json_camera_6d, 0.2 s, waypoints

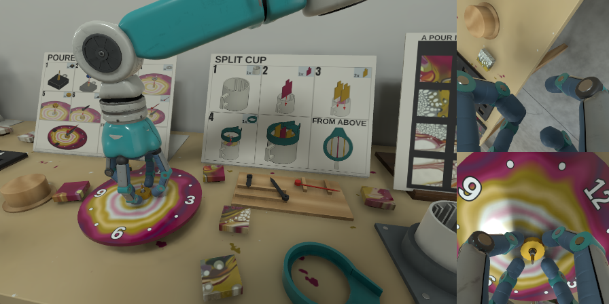R -146 63 379, 1 89 45, 100 3 -8, 30, tips 0 -22 123, 22 0 123, 0 22 123, -22 0 123. L -393 69 185, -20 56 81, 88 46 -10, 32, tips 0 26 122, 19 0 91, 0 -20 123, -19 0 91. Base. Head -34 27. Camera 1151, 0 -89 -45
{"right": {"position": [-0.146, 0.063, 0.379], "rotation": [0.081, -0.446, 0.892, 0.997, 0.028, -0.077], "gripper": 0.030, "thumb": [0.000, -0.022, 0.123], "index": [0.022, 0.000, 0.123], "middle": [0.000, 0.022, 0.123], "ring": [-0.022, 0.000, 0.123]}, "left": {"position": [-0.393, 0.069, 0.185], "rotation": [0.425, -0.691, 0.584, 0.883, 0.459, -0.100], "gripper": 0.032, "thumb": [0.000, 0.026, 0.122], "index": [0.019, 0.000, 0.091], "middle": [0.000, -0.020, 0.123], "ring": [-0.019, 0.000, 0.091]}, "base": [0.000, 0.000, 0.000], "head": [-0.585, 0.471]}

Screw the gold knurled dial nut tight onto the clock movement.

{"right": {"position": [-0.148, 0.065, 0.380], "rotation": [0.092, -0.445, 0.891, 0.996, 0.035, -0.086], "gripper": 0.021, "thumb": [0.000, -0.017, 0.123], "index": [0.018, 0.000, 0.123], "middle": [0.000, 0.018, 0.123], "ring": [-0.018, 0.000, 0.123]}, "left": {"position": [-0.392, 0.069, 0.185], "rotation": [0.416, -0.697, 0.584, 0.888, 0.449, -0.097], "gripper": 0.031, "thumb": [0.000, 0.025, 0.122], "index": [0.019, 0.000, 0.092], "middle": [0.000, -0.020, 0.122], "ring": [-0.019, 0.000, 0.092]}, "base": [0.000, 0.000, 0.001], "head": [-0.584, 0.471]}
